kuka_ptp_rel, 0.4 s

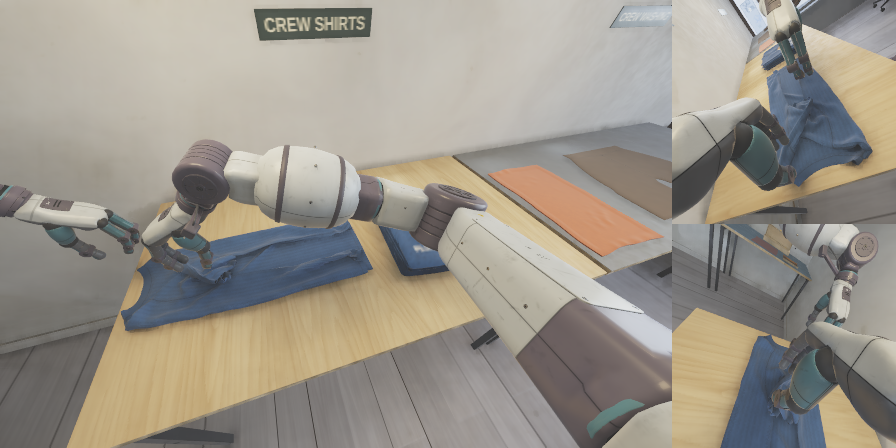R joints 98 9 -75 104 71 -68 5, 546 293 164, -1 0 -100, 8 100 0, 40, tips 21 28 153, 30 88 155, 6 88 155. L joints 65 79 -38 93 115 -74 -66, 621 521 143, 0 0 -100, -33 94 0, 40, tips 21 -28 153, 30 -88 155, 6 -88 155. Torso joints 432. Base. Head -5 45. Camera 219 -7 588, 70 -6 -71, -9 -100 0

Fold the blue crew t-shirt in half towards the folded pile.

R: PTP_REL {A1 -0.46, A2 -8.71, A3 -2.72, A4 -7.27, A5 -0.23, A6 1.92, A7 -3.84}
R: GRIP(39.9)
L: PTP_REL {A1 3.24, A2 -6.23, A3 -0.42, A4 -6.48, A5 -3.38, A6 -5.34, A7 -3.71}
L: GRIP(39.6)
